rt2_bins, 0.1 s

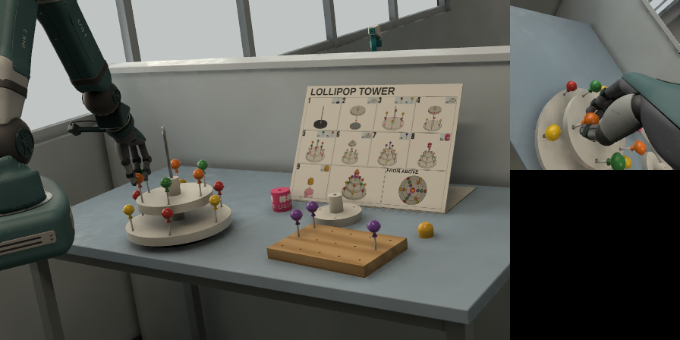R 349 366 159, 2 -2 -100, 61 79 0, 17, tips 15 29 124, 21 60 125, 4 61 125. Base. Camera 30 -1349 598, 32 91 -26, 92 -36 -13

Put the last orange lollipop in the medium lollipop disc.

0 127 128 128 128 128 128 250 128 128 128 128 128 128 128 128 128 128 128 128
